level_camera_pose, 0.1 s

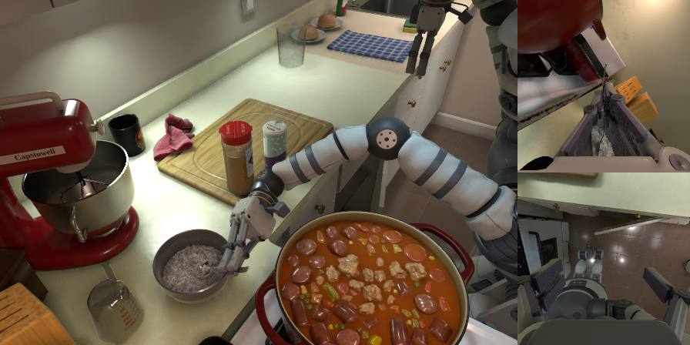R 395 439 930, 0 100 0, 49 0 87, 120. L -76 587 431, -32 2 -95, -53 -83 16, 2. Camera 687, -3 64 76, 100 5 0
R599610483500600500549500587120 L481647358468502405447417516002

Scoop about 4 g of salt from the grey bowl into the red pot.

L479648359466503406452413514000
